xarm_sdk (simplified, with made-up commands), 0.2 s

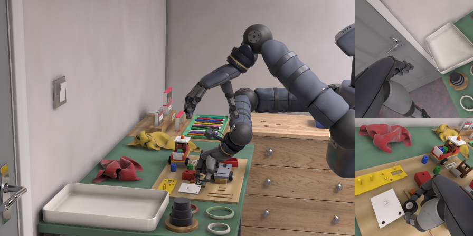R 548 21 882, 30 17 -94, 49 -87 0, 14, tips 15 28 124, 15 69 125, 6 44 71, -10 40 63, -21 39 57. L 520 390 1200, 0 0 -100, -100 0 0, 96, tips 15 12 123, 21 -106 124, 4 -106 125, -13 -107 122, -28 -104 102. Camera 533 1865 1550, 5 -97 -24, -100 -6 2
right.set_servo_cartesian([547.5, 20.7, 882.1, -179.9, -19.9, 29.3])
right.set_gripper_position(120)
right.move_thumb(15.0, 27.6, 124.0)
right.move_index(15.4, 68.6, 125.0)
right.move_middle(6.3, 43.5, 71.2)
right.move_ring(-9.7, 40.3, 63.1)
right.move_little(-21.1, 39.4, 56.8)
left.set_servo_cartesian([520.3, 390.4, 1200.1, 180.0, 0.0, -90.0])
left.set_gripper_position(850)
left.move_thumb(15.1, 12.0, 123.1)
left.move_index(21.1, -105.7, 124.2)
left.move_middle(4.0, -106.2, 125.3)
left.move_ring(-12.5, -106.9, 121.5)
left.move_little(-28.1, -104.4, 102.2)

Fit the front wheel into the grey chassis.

right.set_servo_cartesian([545.1, 20.7, 900.9, -182.5, -20.1, 34.5])
right.set_gripper_position(4)
right.move_thumb(15.9, 40.8, 120.3)
right.move_index(17.0, 55.4, 122.1)
right.move_middle(6.2, 43.5, 69.0)
right.move_ring(-9.8, 40.3, 60.9)
right.move_little(-20.6, 39.9, 54.8)
left.set_servo_cartesian([520.3, 390.4, 1200.2, 180.0, 0.0, -90.0])
